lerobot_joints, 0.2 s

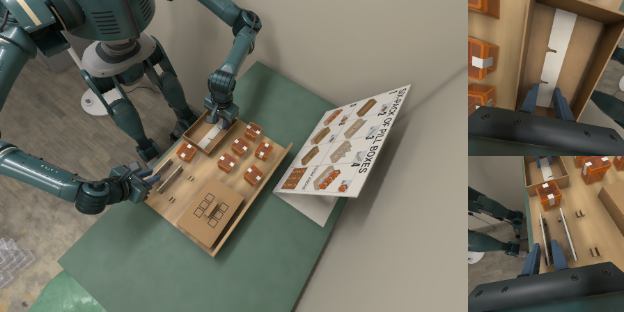R joints 72 56 -87 80 -54 70 -88, 479 -231 39, -12 67 -73, 99 17 0, 22. L joints 67 22 -74 90 -111 96 -16, 471 68 25, 0 -1 -100, -98 -17 0, 29. Torso joints 383. Camera 807 -271 739, -26 35 -90, 70 71 8
{"right_j1.pos": 72.5, "right_j2.pos": 56.2, "right_j3.pos": -87.1, "right_j4.pos": 80.5, "right_j5.pos": -53.5, "right_j6.pos": 70.3, "right_j7.pos": -87.7, "right_grip.pos": 20, "left_j1.pos": 66.6, "left_j2.pos": 22.3, "left_j3.pos": -73.7, "left_j4.pos": 90.3, "left_j5.pos": -111.4, "left_j6.pos": 96.3, "left_j7.pos": -16.3, "left_grip.pos": 26, "t1.pos": 382.8}

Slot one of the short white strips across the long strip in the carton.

{"right_j1.pos": 72.5, "right_j2.pos": 56.3, "right_j3.pos": -87.1, "right_j4.pos": 80.5, "right_j5.pos": -53.5, "right_j6.pos": 70.3, "right_j7.pos": -87.7, "right_grip.pos": 20, "left_j1.pos": 68.1, "left_j2.pos": 22.5, "left_j3.pos": -72.8, "left_j4.pos": 91.1, "left_j5.pos": -110.0, "left_j6.pos": 98.0, "left_j7.pos": -15.8, "left_grip.pos": 0, "t1.pos": 382.8}
